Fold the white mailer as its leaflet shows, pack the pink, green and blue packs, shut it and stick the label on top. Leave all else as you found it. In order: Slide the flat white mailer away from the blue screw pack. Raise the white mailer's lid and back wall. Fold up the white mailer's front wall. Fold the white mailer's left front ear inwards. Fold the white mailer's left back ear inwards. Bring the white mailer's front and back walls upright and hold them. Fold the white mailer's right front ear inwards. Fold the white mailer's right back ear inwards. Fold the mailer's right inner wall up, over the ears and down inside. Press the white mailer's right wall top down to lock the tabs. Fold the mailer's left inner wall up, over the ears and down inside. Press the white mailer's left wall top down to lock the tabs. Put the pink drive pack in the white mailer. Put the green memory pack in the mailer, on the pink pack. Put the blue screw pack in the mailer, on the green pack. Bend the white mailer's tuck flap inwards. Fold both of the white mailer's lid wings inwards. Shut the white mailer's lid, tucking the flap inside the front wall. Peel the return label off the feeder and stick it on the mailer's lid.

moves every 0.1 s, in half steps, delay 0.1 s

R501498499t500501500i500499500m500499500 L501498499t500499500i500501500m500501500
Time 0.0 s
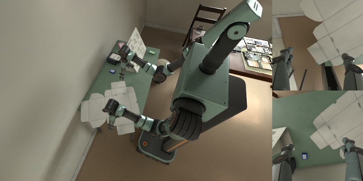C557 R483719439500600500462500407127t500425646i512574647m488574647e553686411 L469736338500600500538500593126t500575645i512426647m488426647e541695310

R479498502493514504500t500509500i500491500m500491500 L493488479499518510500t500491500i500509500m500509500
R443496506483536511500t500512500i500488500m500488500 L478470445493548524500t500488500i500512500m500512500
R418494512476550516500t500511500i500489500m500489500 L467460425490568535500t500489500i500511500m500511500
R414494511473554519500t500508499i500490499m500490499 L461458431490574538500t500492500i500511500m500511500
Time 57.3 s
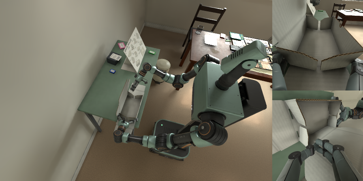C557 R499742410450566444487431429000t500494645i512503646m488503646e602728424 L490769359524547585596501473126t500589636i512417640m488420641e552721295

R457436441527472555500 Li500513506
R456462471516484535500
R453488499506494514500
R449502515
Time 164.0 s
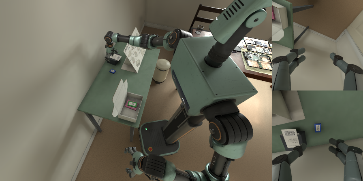C557 R445725488490599504459500409060t500461645i512538646m488538646e524654458 L495692267455588514503517401066t500542646i512459647m488459646e592674243

R501540499e499542499 L504542499e499544501
R504550499e496546496 L501552499e501548507
R504550499e496544496 L501550499e503548508
R503542500e497542497 L503544500e501544504
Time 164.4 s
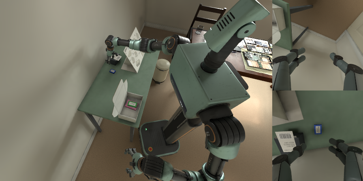C557 R445735488490599504459500409060t500461645i512538646m488538646e524662458 L495702267455588514503517401066t500542646i512459647m488459646e592683244

R501536499e499540499 L504540499e499542501
R501536499e499542499 L504538499e497542500
R504542499e497542497 L504542499e499544501
R503540500e499542499 L501540499e499542501
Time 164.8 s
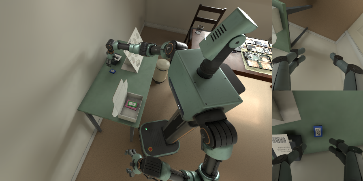C557 R445744488490599504459500409060t500461645i512538646m488538646e524671458 L495712267455588513503516401066t500542646i512459647m488459646e593692244

R501538499e499542499 L501538499e497542500
R501536499e500542500 L501538499e497544500
R501536499e500542500 L503540500e499542501
R503540500e499542499 L503542500e499544501
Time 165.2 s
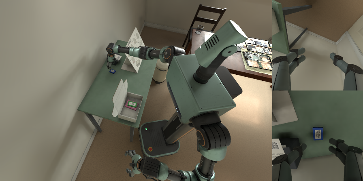C557 R445753488490599504459500409060t500461645i512538646m488538646e524680457 L495720267455588514503516401066t500542646i512459647m488459646e592701244

R503534500e500542500 L504536499e497542497
R503522497e501536504 L503524497e491534492
R504510499 L501510499e493520493
R503500500 Le497506500
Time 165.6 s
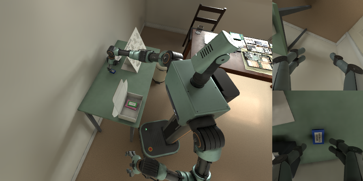C557 R445760488490599504459500409060t500461645i512538646m488538646e524689458 L495728267455588513503516401066t500542646i512459647m488459646e592710243

hold
hold
hold
R499520496500500497500
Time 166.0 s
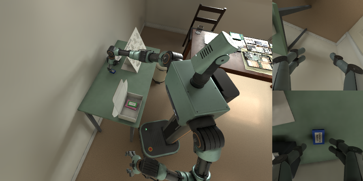C557 R445760489490599504459500409060t500461645i512538646m488538646e524689458 L495727267455588514503517401066t500542646i512459647m488459646e592710243

R497542494497500494500
R499548493
R499540496500500497500
R501528499
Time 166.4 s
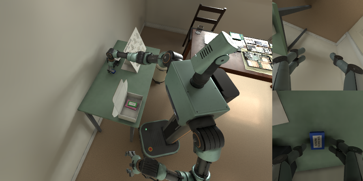C557 R444768488493600503459500409060t500461645i512538646m488538646e519690454 L495727267455588514503516401066t500542646i512459647m488459646e592710244

R504518499
R504508499
R501502499
Rt500499501m500501501
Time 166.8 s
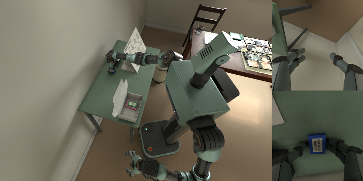C557 R444771488494600503459500409060t500461645i512538646m488538646e516690451 L495727267455588514503517401066t500542646i512459647m488459646e592710243

Ri500500501
Rt500504501i500496501m500496501
Rt500505500i500495501m500495500
Rt500505500m500495500
Rt500506500i500495500m500495500
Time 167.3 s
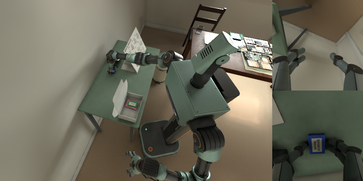C557 R444771487494600503459500409056t500464646i512537647m488536647e515689451 L495727267455588514503517401066t500542646i512459647m488459646e592710244

R504502501t500506500i500495500m500495500
Rt500506500i500495500m500495500
Rt500506500i500495500m500494500
Rt500506500i500495500m500494500
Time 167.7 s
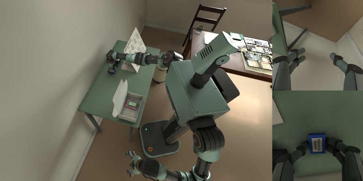C557 R444771487494600503459500409045t500470646i512534647m488530647e515689451 L495727267455588514503517401066t500542646i512459647m488459646e592710244

Rt500501500i500495500m500499500
Ri500495500
Rt500500499i500495500
Ri500495500
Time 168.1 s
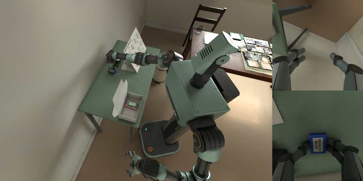C557 R444771487494600503459500409041t500472646i512530647m488529647e515689451 L495727267455588514503517401066t500542646i512459647m488459646e592710244

Ri500495500
Ri500495500
Rt500503499i500498499m500497499
Rt500507498i500496499m500494498
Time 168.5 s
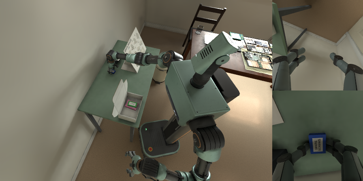C557 R444771487494600503459500409041t500472646i512529647m488529647e515689451 L495727267455588514503517401066t500542646i512459647m488459646e592710244

Rt500511497i500493498m500491498
Rt500512497i500491499m500491498
Rt500511497
Rm500491498
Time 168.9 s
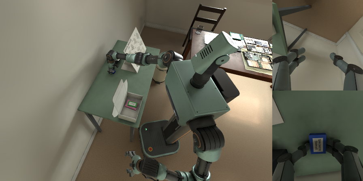C557 R444771487494600503459500409037t500474645i512528646m488528646e515690451 L495727267455588514503517401066t500542646i512459647m488459646e592710244

hold
Ri500492498
hold
R504498501
R507478499
R511456494503502500500
